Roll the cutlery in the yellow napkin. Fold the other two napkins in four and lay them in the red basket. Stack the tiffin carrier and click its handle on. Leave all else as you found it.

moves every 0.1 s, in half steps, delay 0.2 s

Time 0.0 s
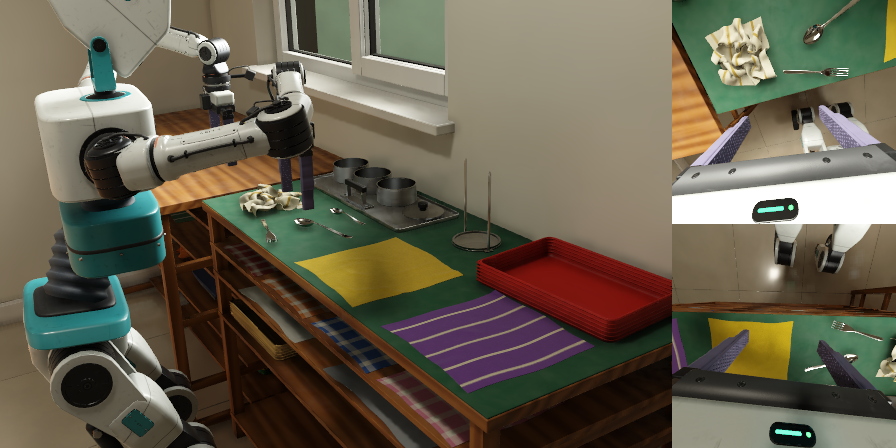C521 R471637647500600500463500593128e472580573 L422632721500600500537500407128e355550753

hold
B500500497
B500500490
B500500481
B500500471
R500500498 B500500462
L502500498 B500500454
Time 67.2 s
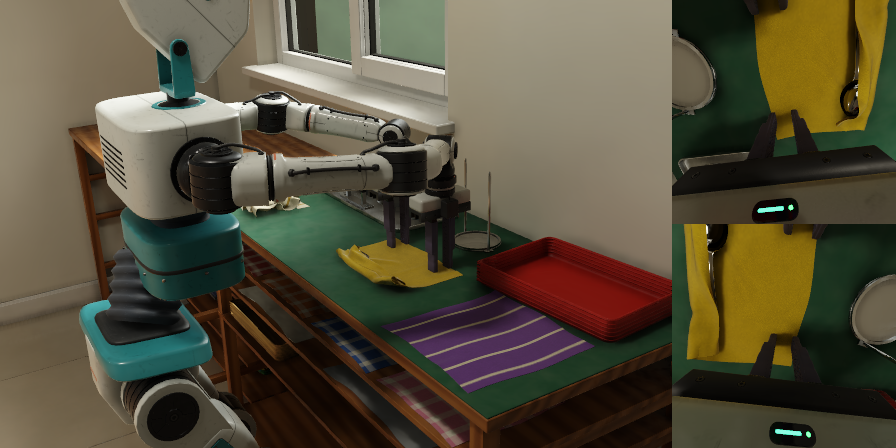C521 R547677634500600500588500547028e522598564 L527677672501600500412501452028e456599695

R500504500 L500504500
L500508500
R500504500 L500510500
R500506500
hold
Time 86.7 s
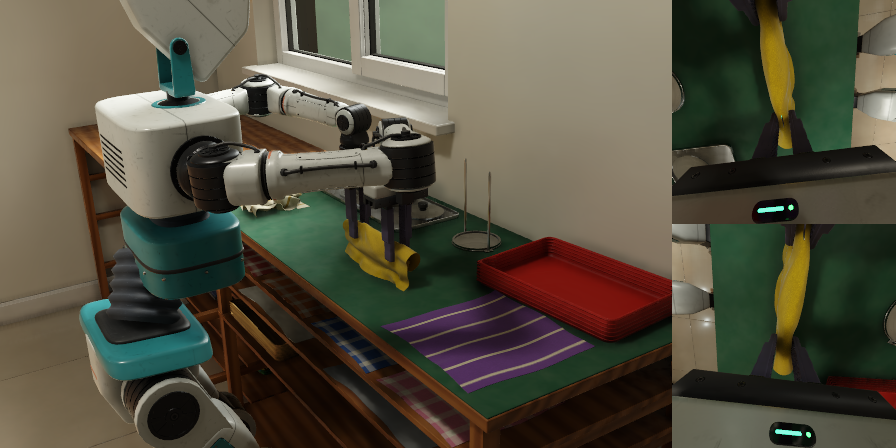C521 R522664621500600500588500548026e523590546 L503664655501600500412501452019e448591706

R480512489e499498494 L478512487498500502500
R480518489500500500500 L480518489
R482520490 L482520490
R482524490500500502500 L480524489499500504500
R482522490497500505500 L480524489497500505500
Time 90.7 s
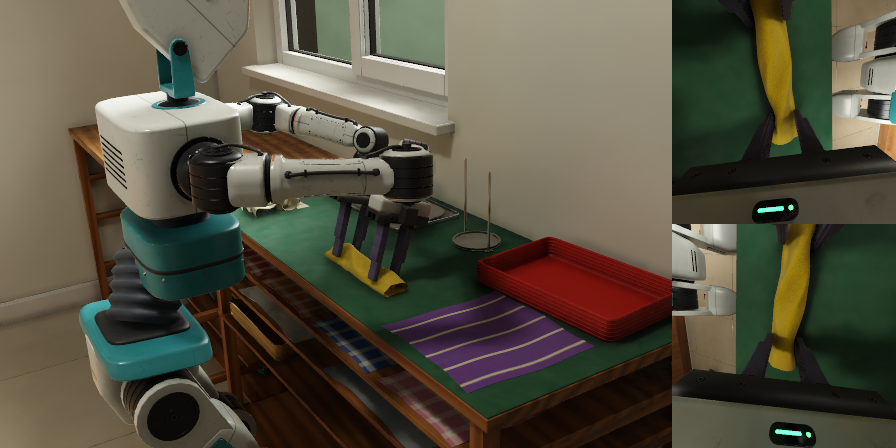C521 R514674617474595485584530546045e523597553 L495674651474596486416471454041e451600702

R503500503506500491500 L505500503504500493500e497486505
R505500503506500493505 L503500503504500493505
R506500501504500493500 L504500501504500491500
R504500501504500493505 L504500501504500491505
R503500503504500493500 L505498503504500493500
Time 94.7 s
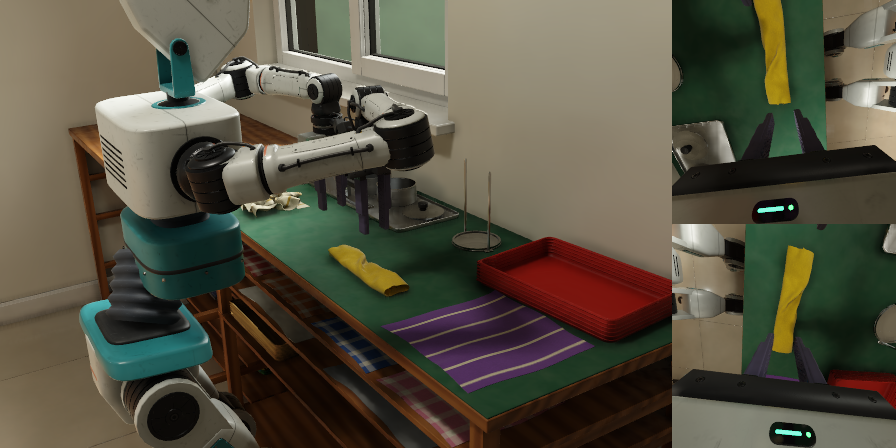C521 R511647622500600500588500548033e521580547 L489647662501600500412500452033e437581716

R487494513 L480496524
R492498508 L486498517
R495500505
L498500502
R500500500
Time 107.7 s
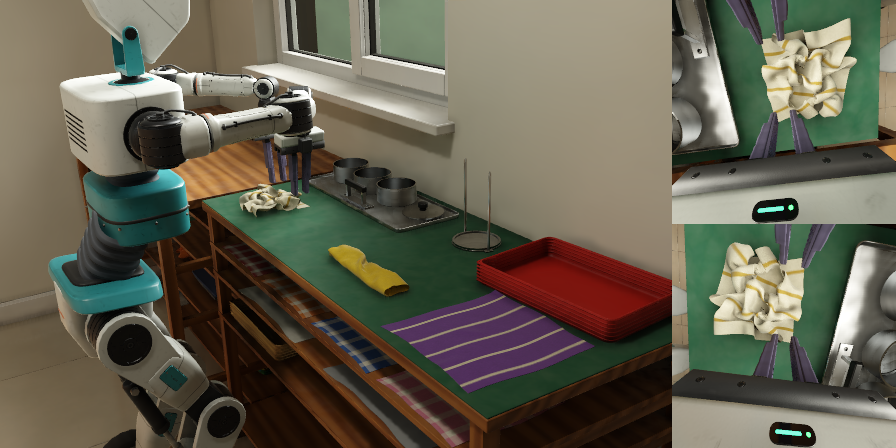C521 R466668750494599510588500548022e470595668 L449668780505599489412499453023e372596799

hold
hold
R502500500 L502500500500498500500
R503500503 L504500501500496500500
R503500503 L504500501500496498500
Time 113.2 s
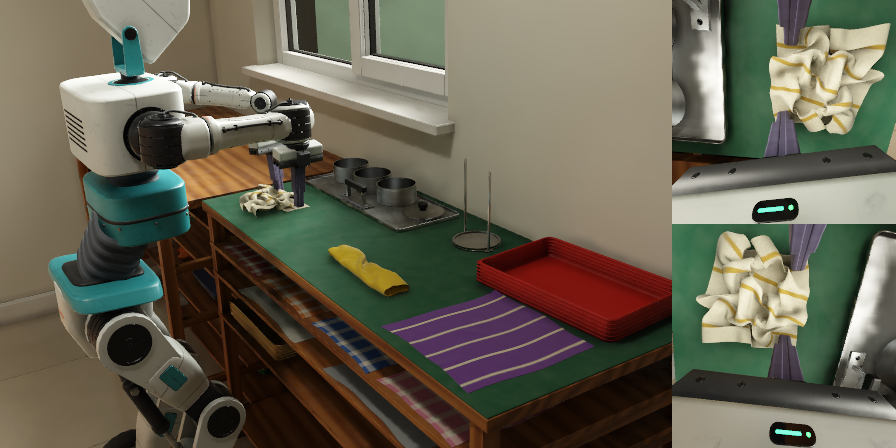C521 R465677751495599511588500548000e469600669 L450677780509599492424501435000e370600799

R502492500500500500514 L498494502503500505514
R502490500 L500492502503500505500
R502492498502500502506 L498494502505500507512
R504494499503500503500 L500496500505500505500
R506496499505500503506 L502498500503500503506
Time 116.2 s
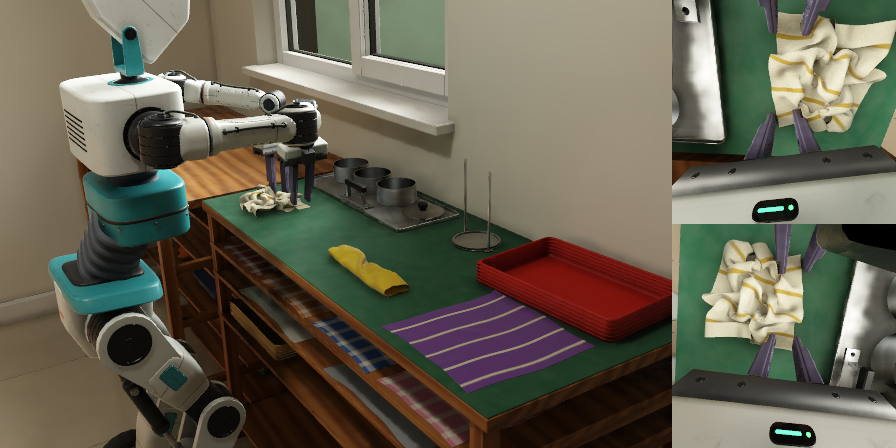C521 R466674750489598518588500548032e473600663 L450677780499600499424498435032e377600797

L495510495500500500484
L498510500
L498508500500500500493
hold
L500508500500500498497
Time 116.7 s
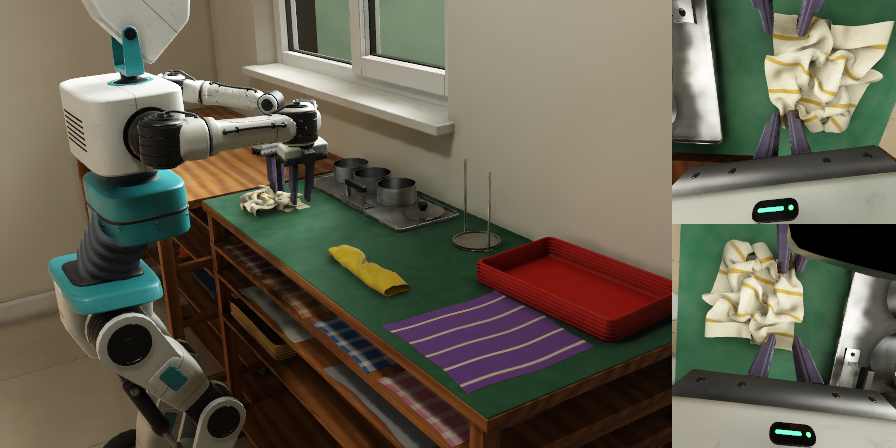C521 R466674750489598518587500548032e473600663 L448677779499600499424498435009e377600797

L498508500
L496508499
L495510497
hold
L495510497500500502500
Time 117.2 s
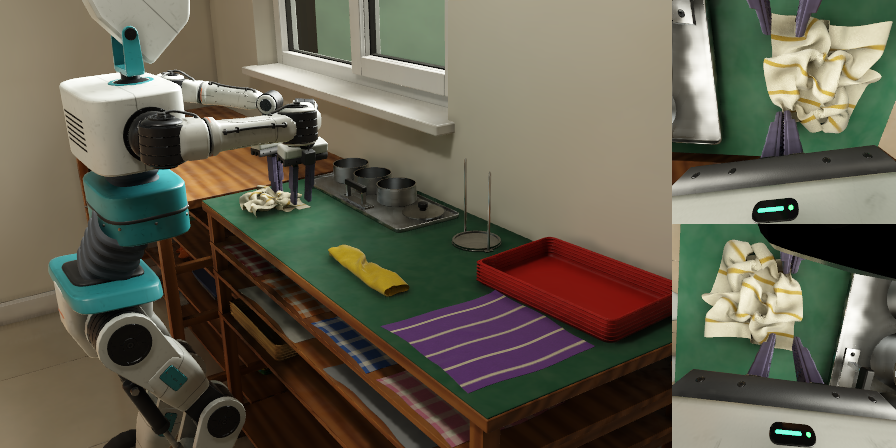C521 R466674750489598518588501548032e473600663 L448677779500600499424499435003e376600797

hold
hold
hold
hold
hold
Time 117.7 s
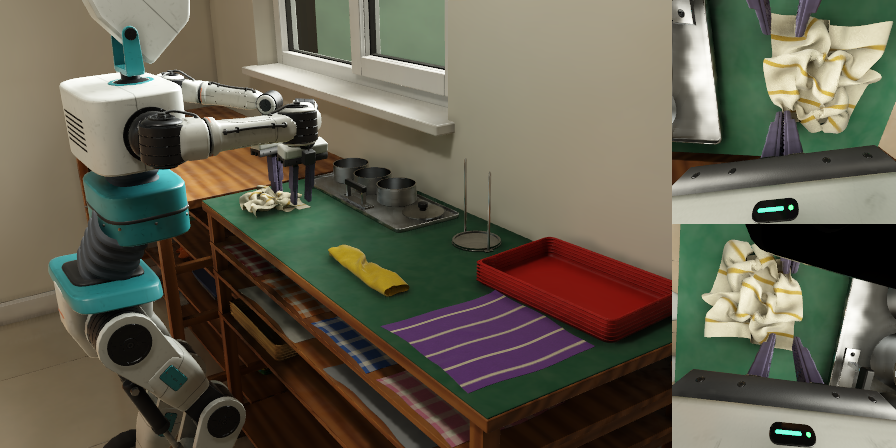C521 R466674750489598518588501548032e473600663 L448677779500600500424500435002e376600797

hold
L495508497
R502502498498500498500 L495506497496500499500
R504502499497500497500 L494504499495502497495
R502502498495500497500 L494502499495502497500
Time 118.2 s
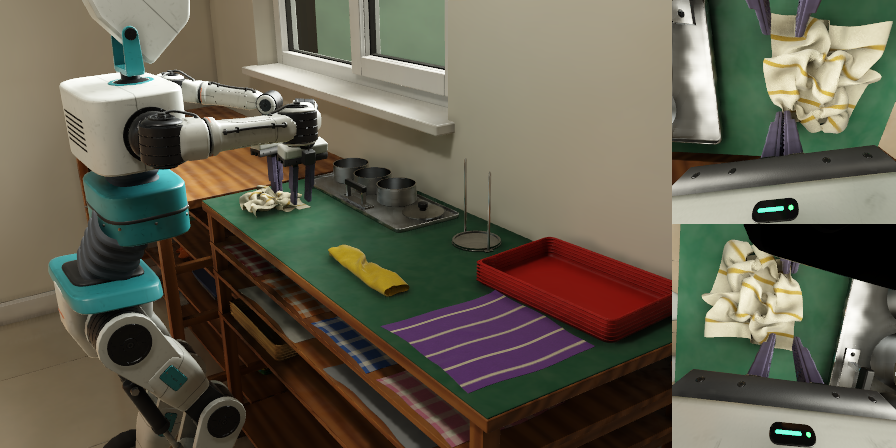C521 R466674750490598518588500548032e473600663 L448677779500600499424500435002e376600797

R502502498495500497500 L496500501495502497500
R502502498495500497500 L498498502495504497500
R502502498495500497500 L500496500495504497500
R502504498495502497500 L500496500495502495500
R502504498493502496500 L500496502493502494500
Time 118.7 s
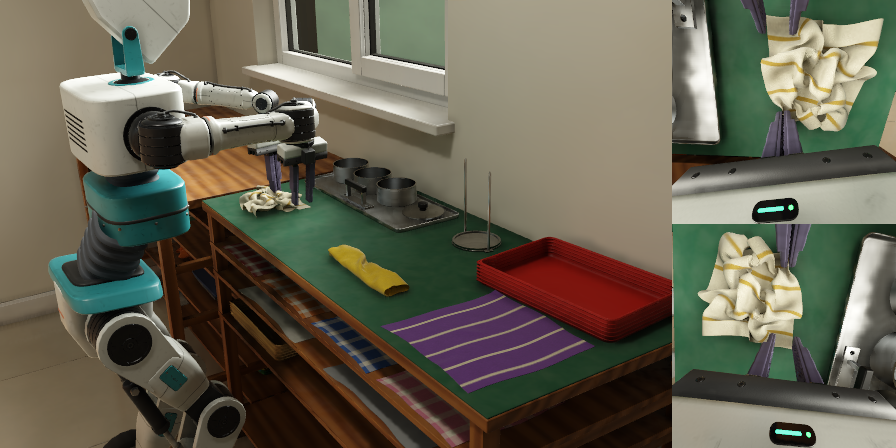C521 R467674750493599513588500548032e471599666 L447677779504600494423499437002e372600799

R500502500493500496500 L500496502493502494500
R500500500495500497500 L502496502495502497500
R500502500495500497500 L500496502495502497500
R500502502493500496500 L500496502495502497500
R498502502493500494500 L498498502495502495500
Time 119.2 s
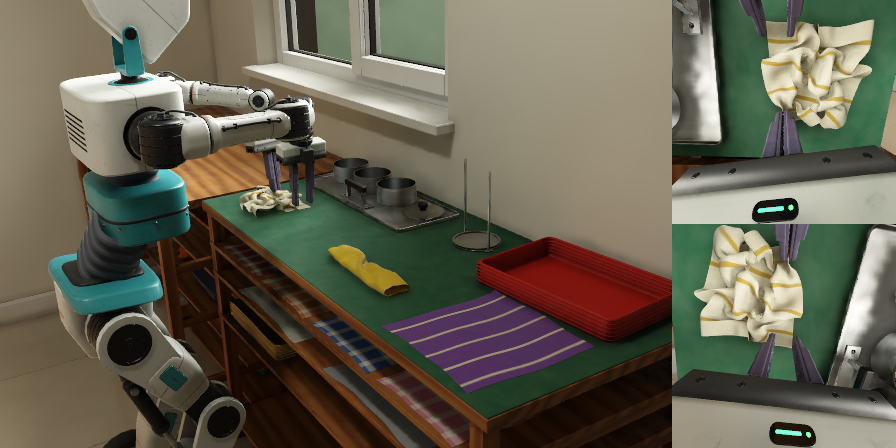C521 R468675750496600507588500548032e469598670 L447676779508599489421499438002e369601800

R498504502493500494500 L500498502495502495500
R498504502493500496500 L500498500495502497500
R498506500 L500500500497502497500
R498506500498500500500 L500500500
R498506498
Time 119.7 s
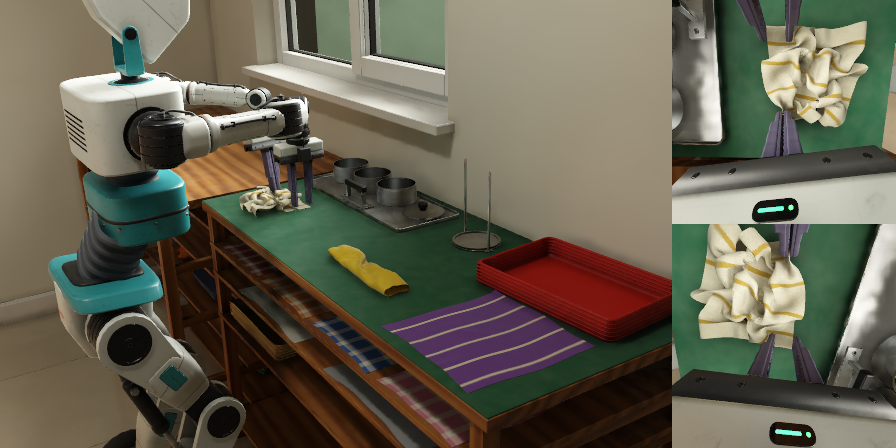C521 R467676750500600501588500548032e464598675 L447675780511598484420499440002e366601800

R497506497
hold
R498504500500500500497
hold
R500502500498500500490
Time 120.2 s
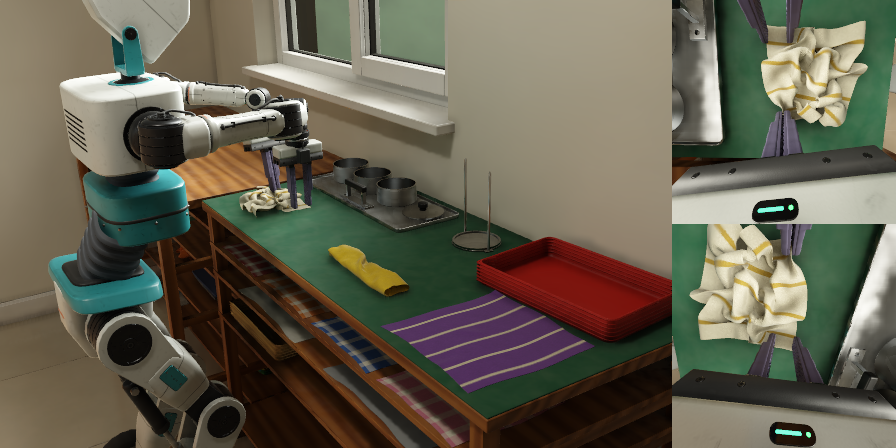C521 R467677749500600500588500548032e464599675 L447675779512598483420500440002e365601801

R500504500498498500490
R500504500500498498497
R500502500500500498509
R502502500
hold
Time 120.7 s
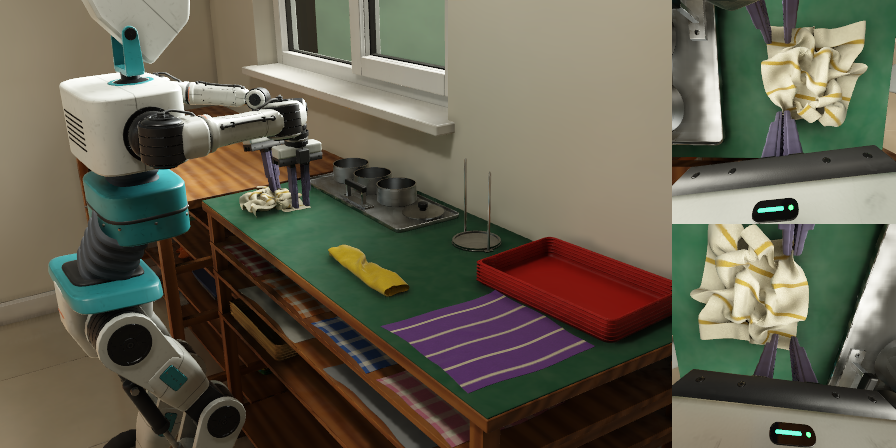C521 R466677749500600500588500548022e464599675 L447675779512598484420500440002e365601801

hold
hold
hold
hold
R500502500
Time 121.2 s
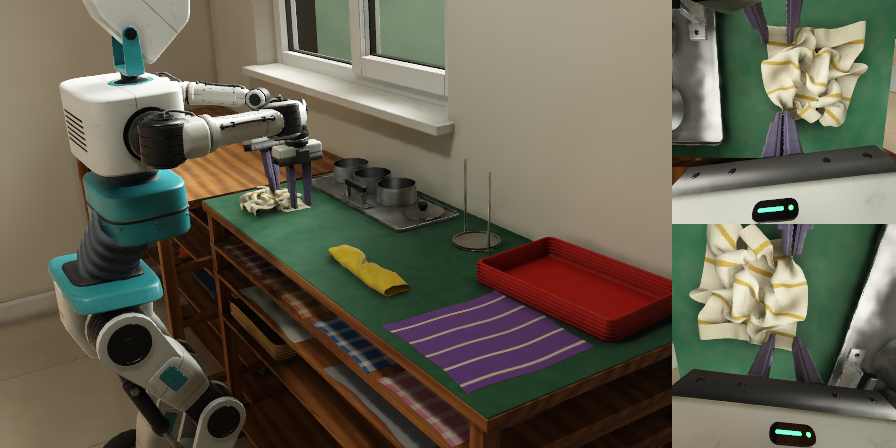C521 R467677750500600500588500548031e463599676 L447675779512598484420500440002e365601801

hold
hold
hold
R498504500
R497506497
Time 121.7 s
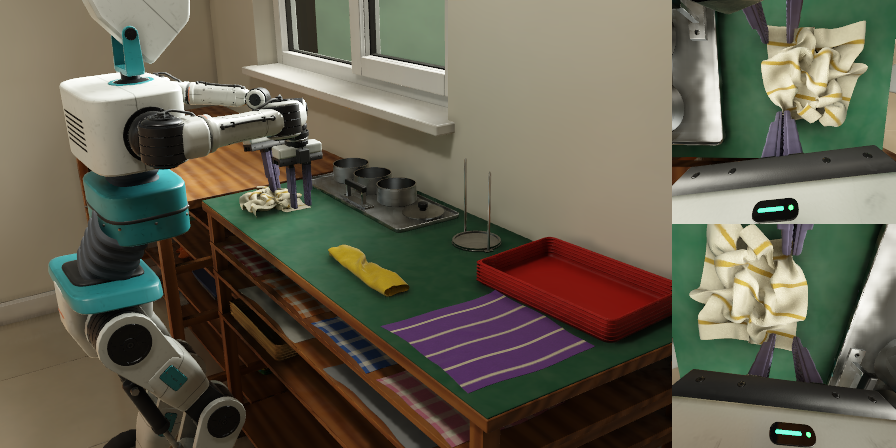C521 R467677750500600500588500548031e463599676 L447675779512598484420500440002e365601801

hold
R498508500
hold
hold
hold
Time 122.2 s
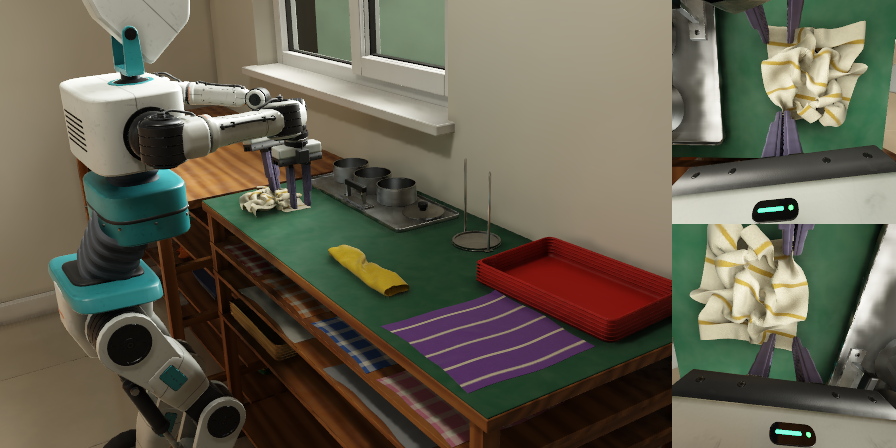C521 R466677749500600500588500548031e464599675 L447675779512598484420500440002e365601801

R498508500500500500495
R497508497
R495508497500500500490
R495508497
R497506497500500500493
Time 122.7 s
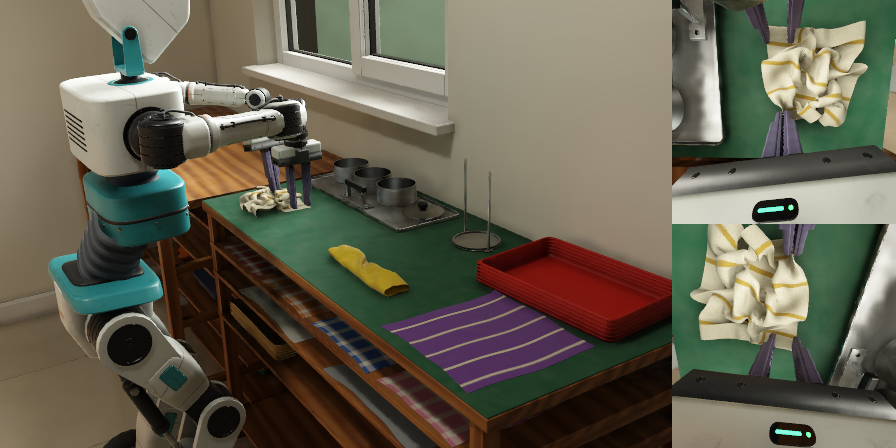C521 R466677749500600500588500548031e464599675 L447675779512598484420500440002e365601801

hold
R498508500500500500494
R496508499
R498508500
R497506497
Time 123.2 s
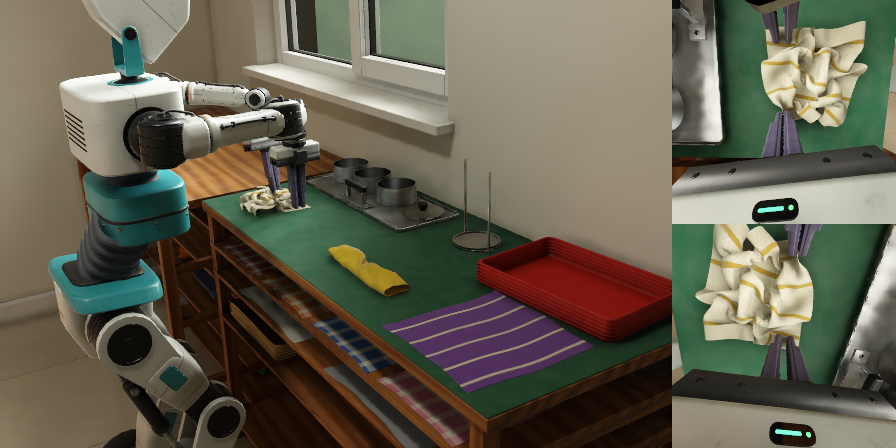C521 R465677749500600499588501548010e464599675 L447675779512598484420500440002e365601801

R495508497502500500490
R495508497
R498506500
hold
hold
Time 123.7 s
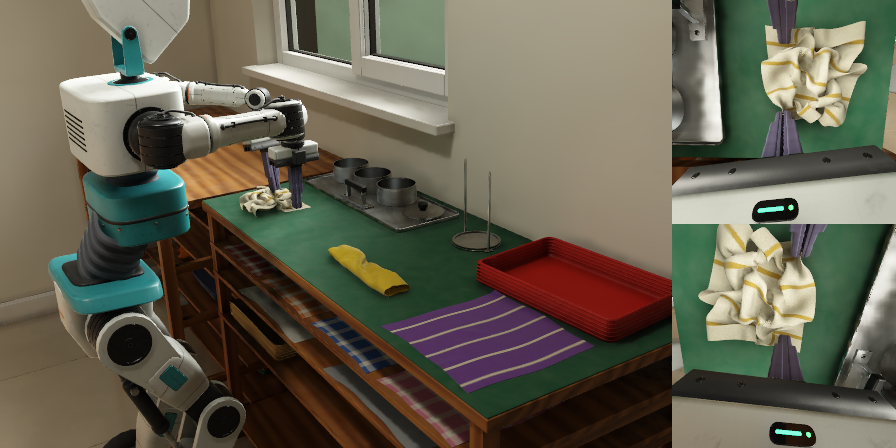C521 R464677748500600500588500548000e465598674 L447675779512598484420500440002e365601801

hold
R500508500
hold
hold
hold
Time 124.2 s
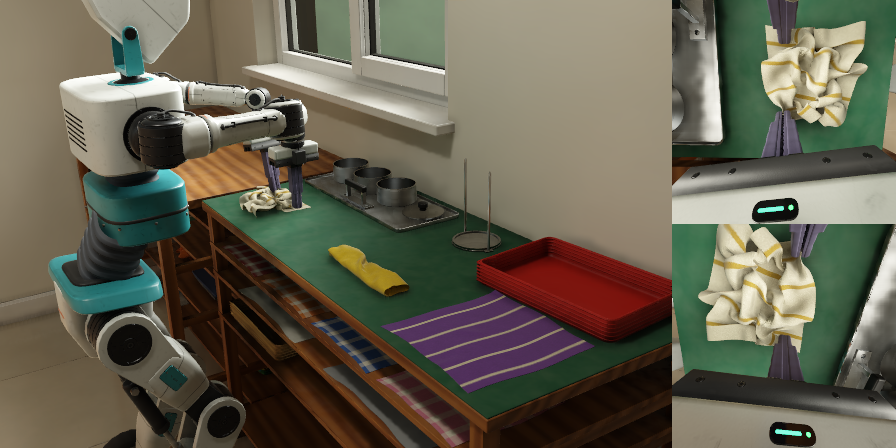C521 R464677748500600500588500548000e465598674 L447675779512598484420500440002e365601801

hold
hold
R500500500
R500498498498500498510
R503494497498500498507
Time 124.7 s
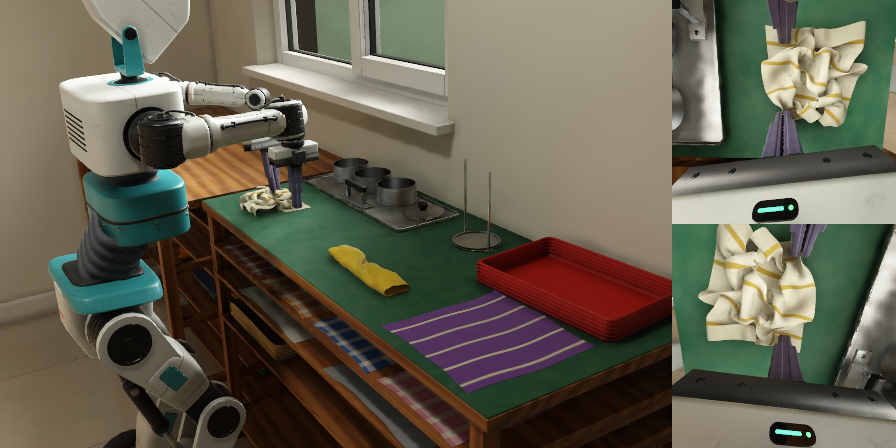C521 R464677748500600500588500548000e465598674 L447675779512598484420500440002e365601801

R502490498500500500510
R506490501
R508494502500500502509
R511496507498500502500
R514498509497500503524
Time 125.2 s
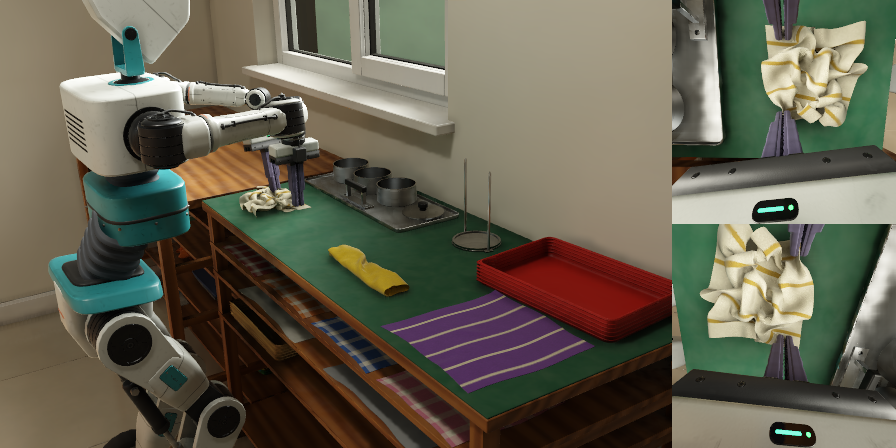C521 R465675748500600500588500548004e465597674 L447675779512598484420500440002e365601801

R512500509
R513500507499500504500
R505504503
R500508500
R497510497
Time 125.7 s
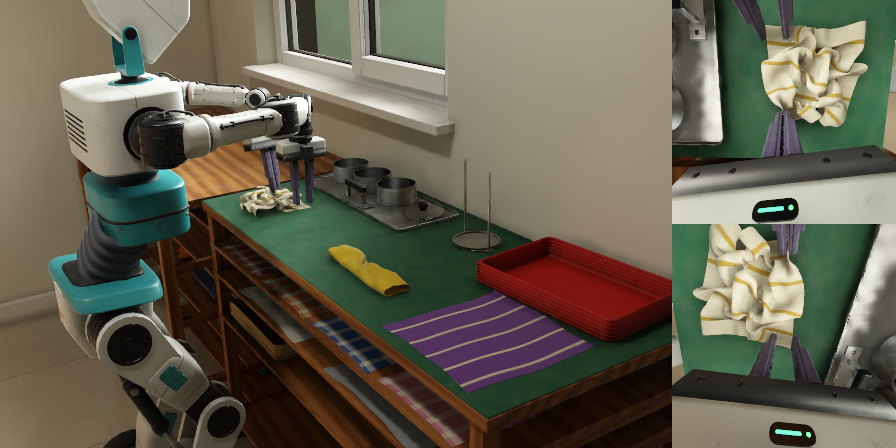C521 R468675750497600498588504548028e462598677 L447675779512598484420500440002e365601801

R495508495500500500503
R495506497
R496502499
R496502499
hold
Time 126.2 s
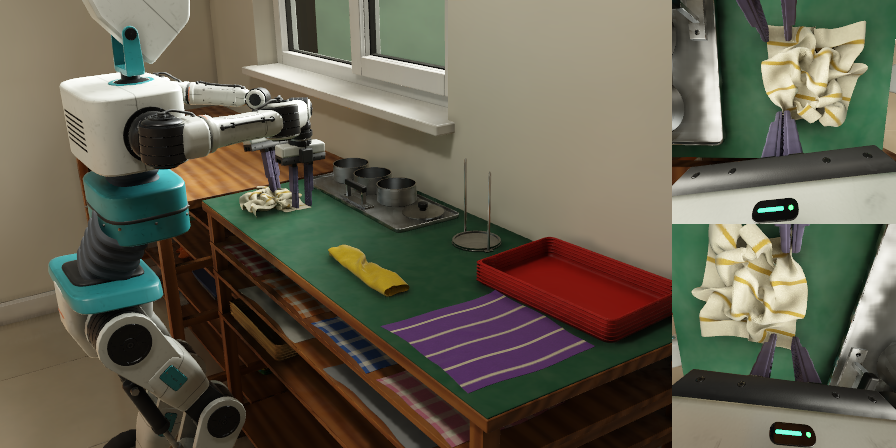C521 R467677749497600498588504548028e462599676 L447675779512598484420500440002e365601801

hold
R500500500500500500497
R500500500500500500496
R500500500500500500509
hold
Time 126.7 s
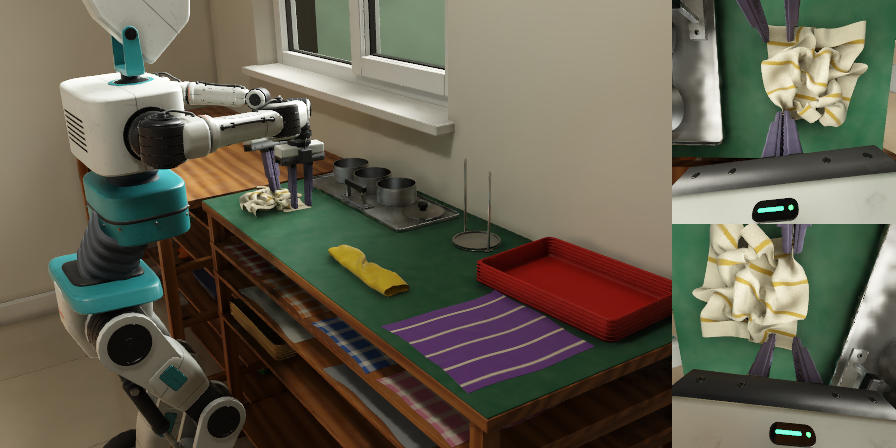C521 R467677749497600498588504548031e463599676 L447675780512598484420500440002e365601801

hold
R500502500
R500504500
R500506500
R500508500
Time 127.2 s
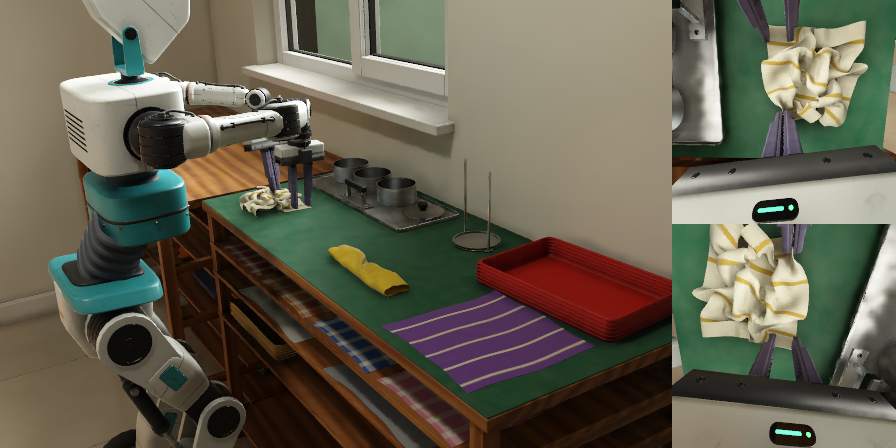C521 R467677749497600498588504548030e463599676 L447675779512598484420500440002e365601801

hold
hold
hold
hold
R500508500498500500494
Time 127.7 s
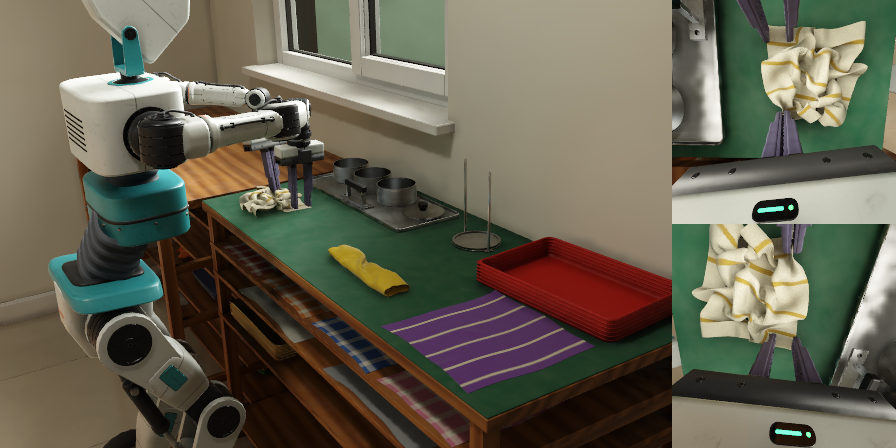C521 R467677749497600498588504548030e463599676 L447675779512598484420500440002e365601801

R498508500
R498508498500500502490
R497508497
R495508497500500502490
R493508496
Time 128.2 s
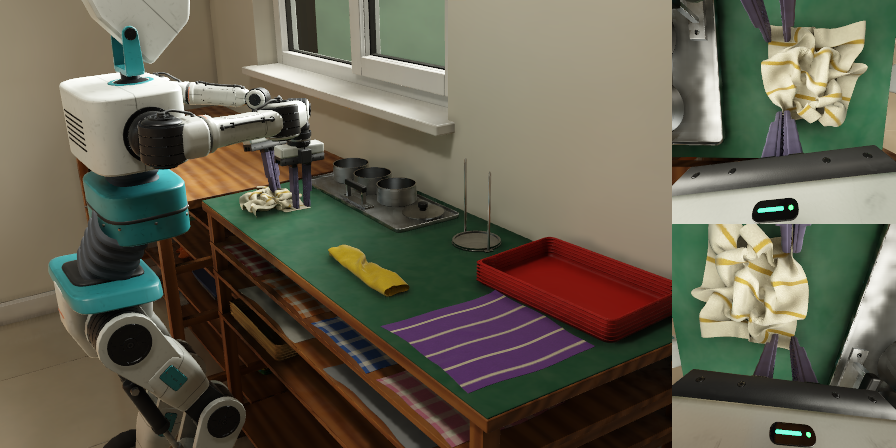C521 R467677749497600498588503548020e463599676 L447675779512598484420500440002e365601801

R493508496498500502497
R493508496
R493508496500500502497
hold
R495508497498500502495
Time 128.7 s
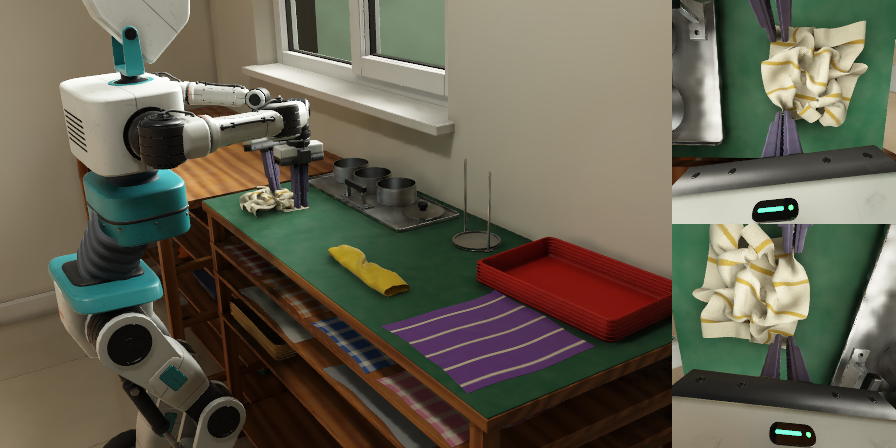C521 R466677749497600498588504548005e463599676 L447675779512598484420500440002e365601801

R493508494
hold
hold
R497508497500500500500
hold
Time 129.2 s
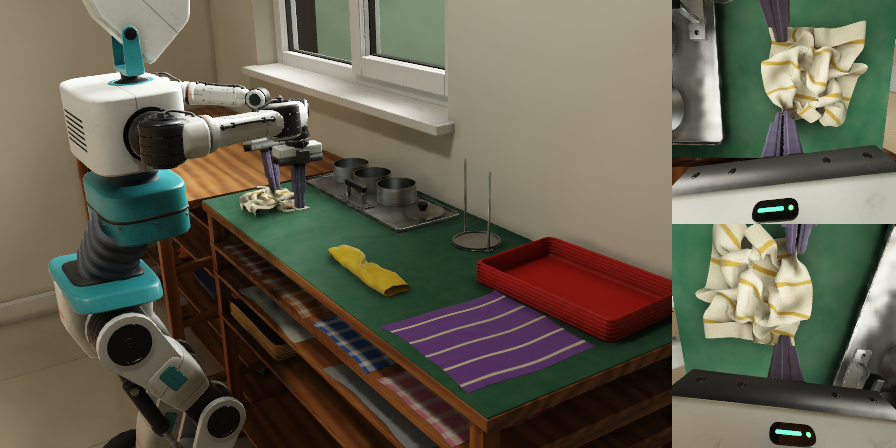C521 R465677748497600498588504548000e463599676 L447675779512598484420500440002e365601801

R497510497
hold
hold
hold
hold
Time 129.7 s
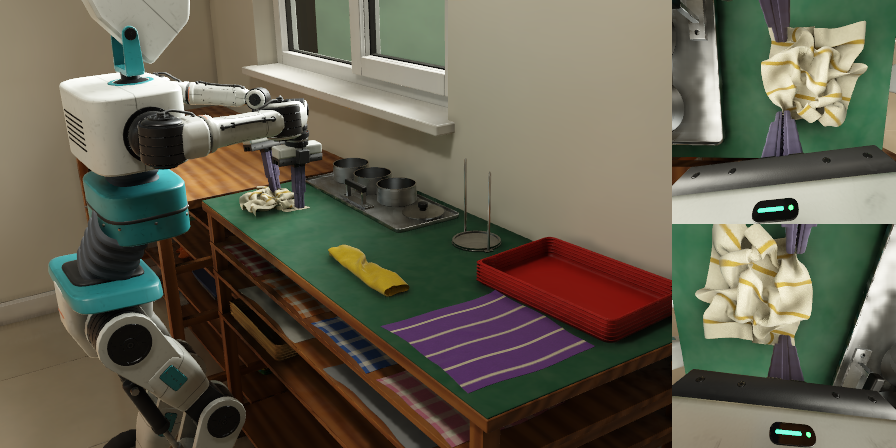C521 R465677748497600498588503548000e464599675 L447675779512598484420500440002e365601801

hold
R497508497500500500500
R498508498501500494500
R503508497503500495500
R505508495
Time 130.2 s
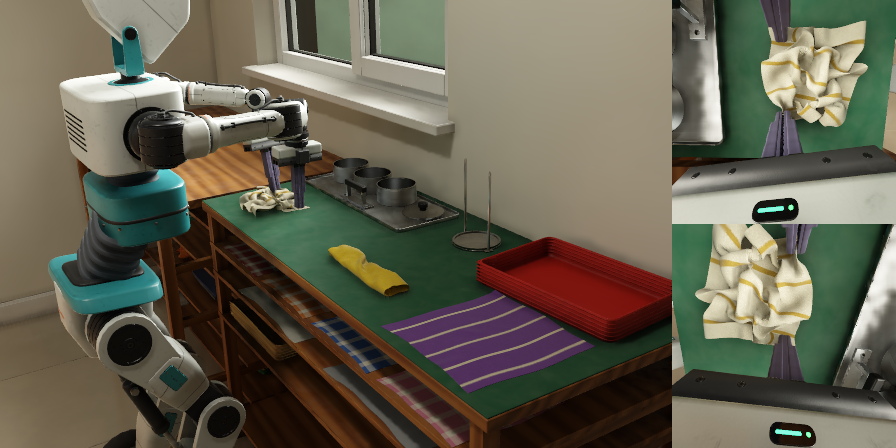C521 R465677748498600499588502547000e464599675 L447675779512598484420500440002e365601801

R510508490
R518508486498500498500
R524508485
R526508483
R526506483498500500500
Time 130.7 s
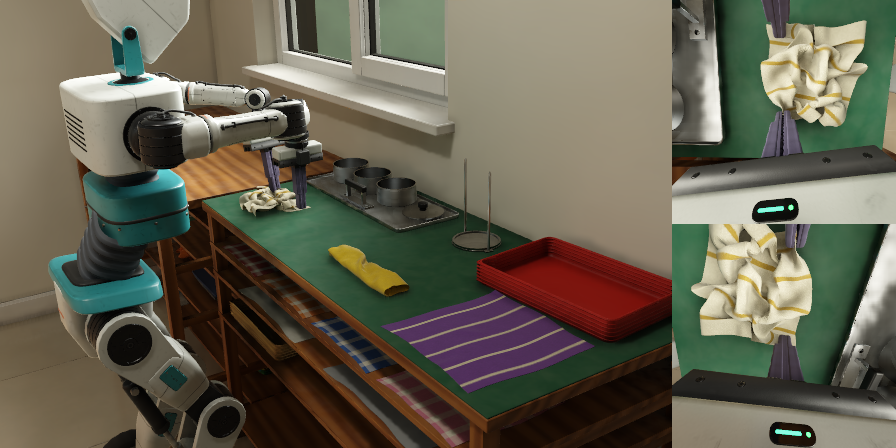C521 R467677747500600500588500548000e466598673 L447675779512598484420500440002e365601801

R527506481
R524506483
R524506483
R524506483
R524506483
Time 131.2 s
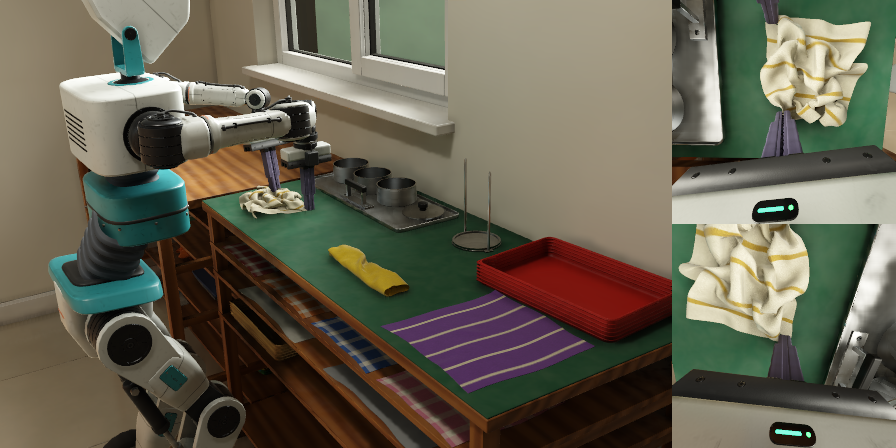C521 R473677743500600500588500548000e469598669 L447675779512598484420500440002e365601801

R524506483
R522506486
R517506489
hold
hold
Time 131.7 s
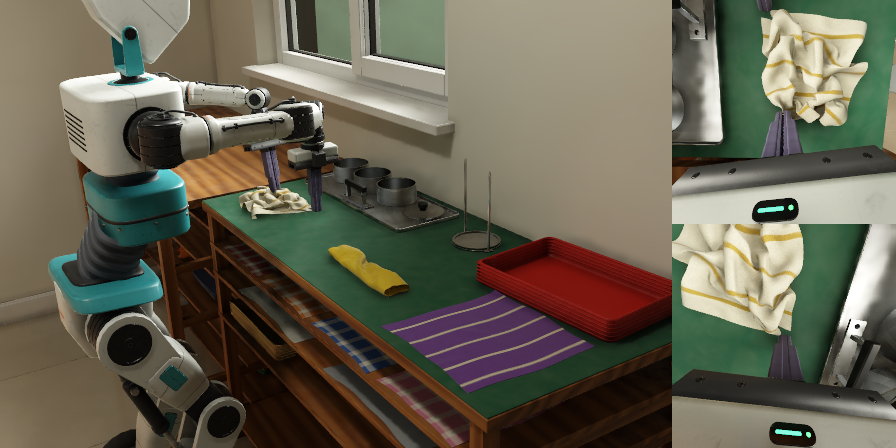C521 R477677740500600500588500548000e471598666 L447675779512598484420500440002e365601801

R505506495
hold
R504496501
R508486502
R509480506498496498500
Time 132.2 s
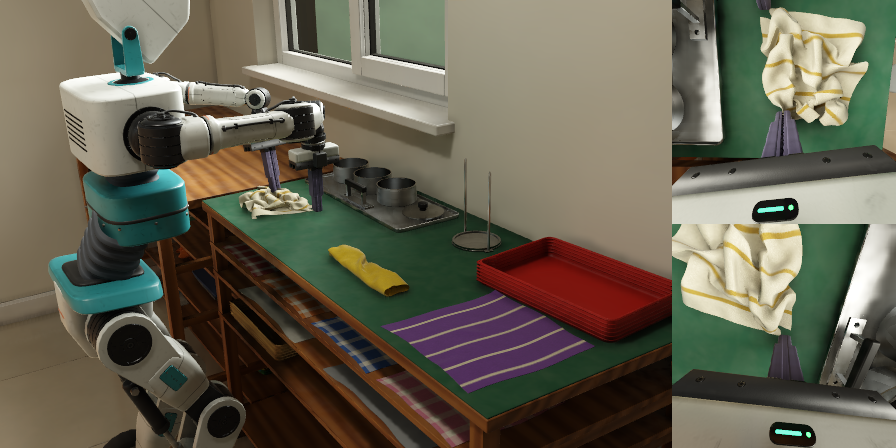C521 R478677740500600500588500548000e471598666 L447675779512598484420500440002e365601801

R506480508500486500500
R502482511500480500510
R502484511500478500507
R502486511500476500508
R502490509500476500500
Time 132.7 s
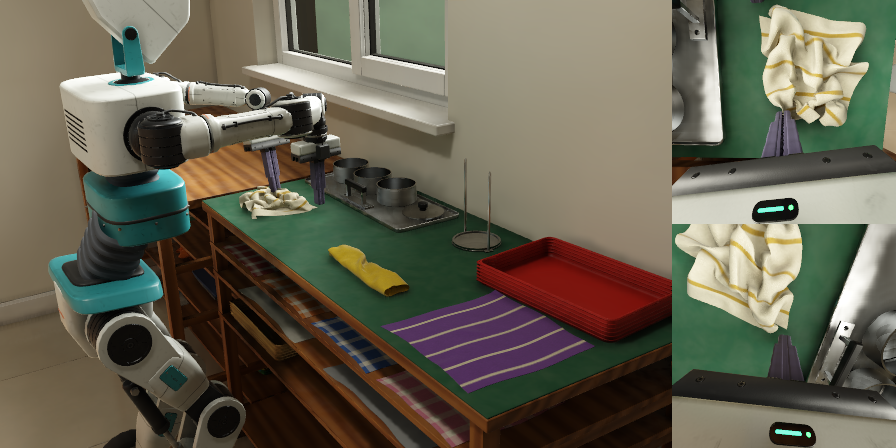C521 R480672742501600499582500557000e470596668 L447675779512598484420500440002e365601801

R500492508500476500509
R501492506500476500500
R501494506500476500510
R501496506500476498500
R499498506500476498500
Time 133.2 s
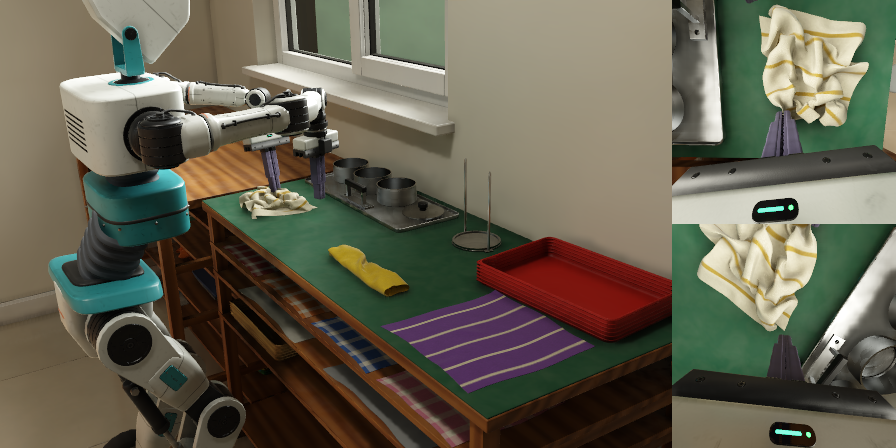C521 R480669744500600500567500575009e468595670 L447675779512598484420500440002e365601801

R497498505500476500500
R497500505500476500504
R497500505500476500500
R497500505500476500500
R497500505500476500500
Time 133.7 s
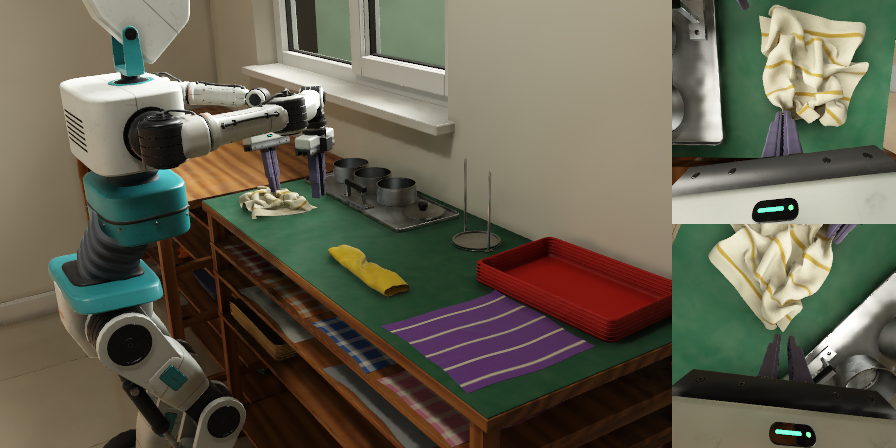C521 R479669746501600500547499588014e467595672 L447675780512598484420500440002e365601801

R499500506500476500503
R499500506500476500500
R497500505500476500500
R497500505500476500500
R497500505500476500503
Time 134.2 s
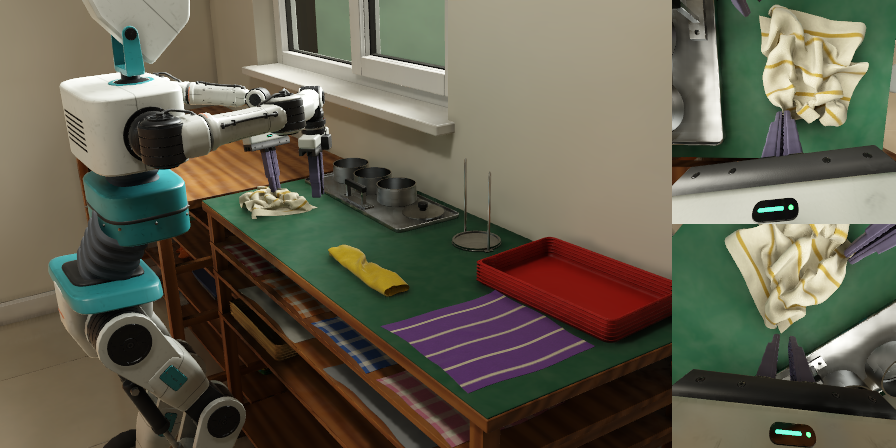C521 R479669747501600500526500597017e466595673 L447675780512598484420500440002e365601801

R497500505500476500500
R497500505500478500500
R497500505500476500500
R497500505500476500504
R497500503500476500500
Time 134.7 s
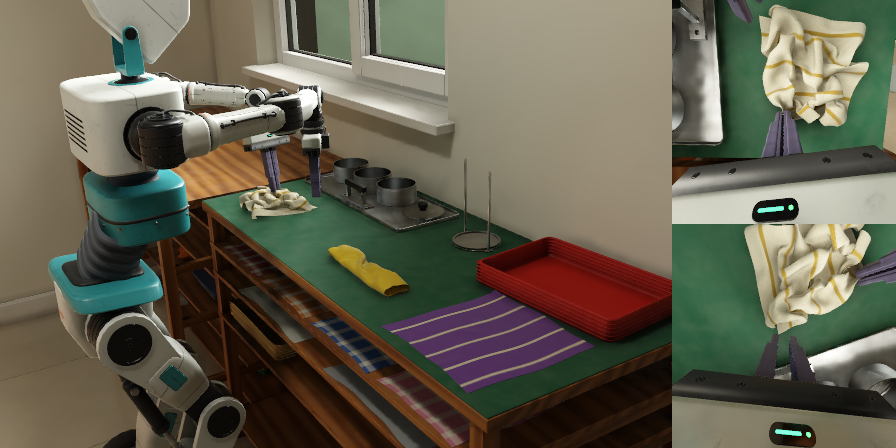C521 R478669749501600500503500600020e465595674 L447675780512598484420500440002e365601801

R497500503500476500500
R497500503500476500500
R497500505500476500503
R497500505500476500500
R497500503500476500500
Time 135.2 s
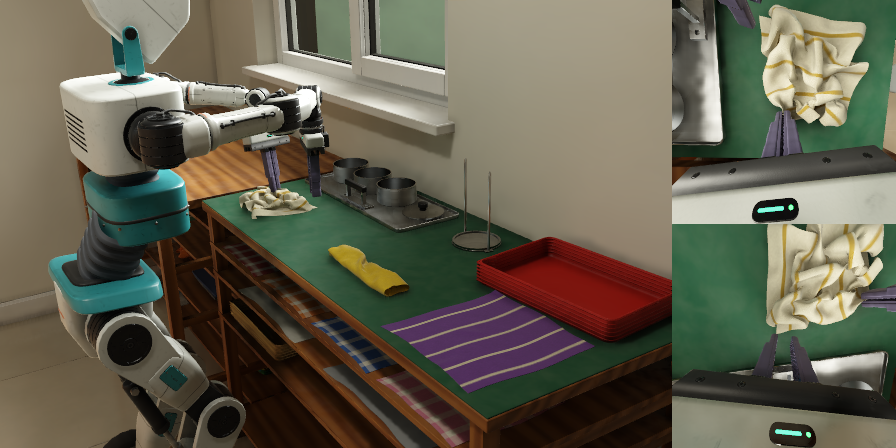C521 R477669750501600501479500598027e463596676 L447675780512598484420500440002e365601801

R497500503500476500500
R497500503500478500500
R497500503500482500500
R497500503500486500503
R500500502500490500500
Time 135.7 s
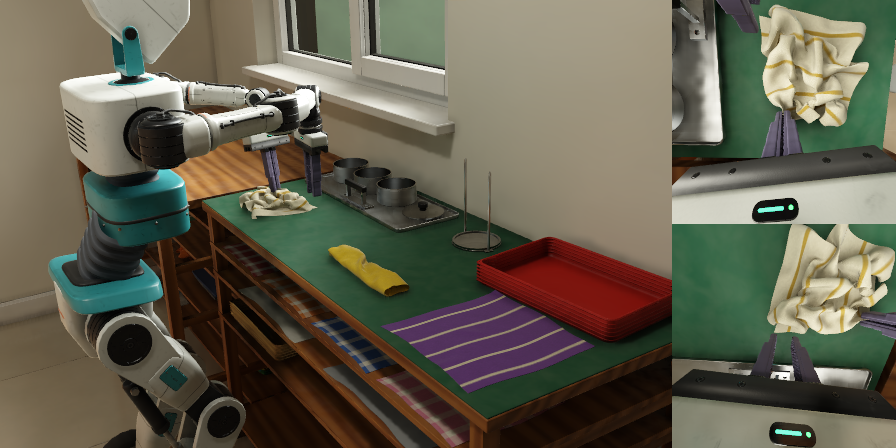C521 R476669751501600501458500591027e462596677 L447675780512598484420500440002e365601801

R500500500500494500500
hold
hold
hold
hold
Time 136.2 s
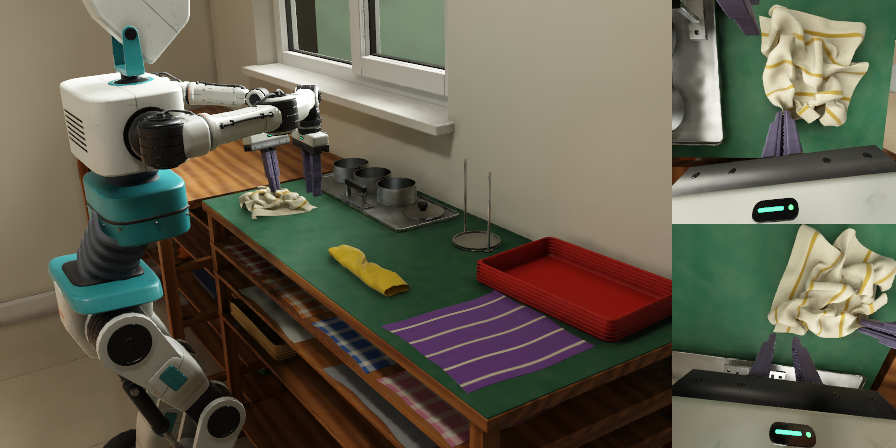C521 R476669751500600501452500588030e462596677 L447675779512598484420500440002e365601801

R500504500
R500508500
R500510500
R498512500
R496514499
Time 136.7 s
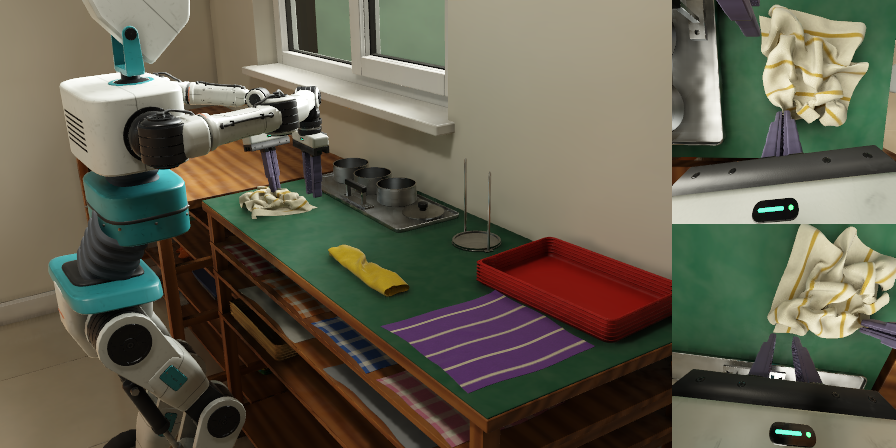C521 R476670751500600501452500588030e462596677 L447675780512598484420500440002e365601801

R496516499
R497514497
R497512497498498500500
R497512497
R494514499500500500500
